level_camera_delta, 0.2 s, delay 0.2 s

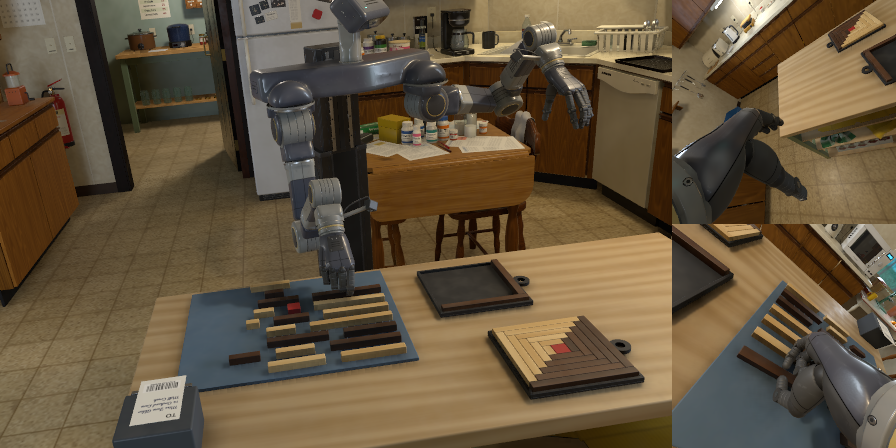R -26 679 1237, 4 100 1, 13 0 -99, 4, tips 18 33 106, 19 59 108, 7 44 69, -10 40 61, -21 39 55. L 567 412 1611, 0 100 0, -42 0 91, 96, tips 15 12 123, 21 -106 124, 4 -106 125, -13 -107 122, -28 -104 102. Base. Camera 696, -3 38 92, 100 8 0

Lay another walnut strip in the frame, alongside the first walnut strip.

R501480500500500500496t500503499i501496498m500500498r500501498l500501499 L500500500 B500500500
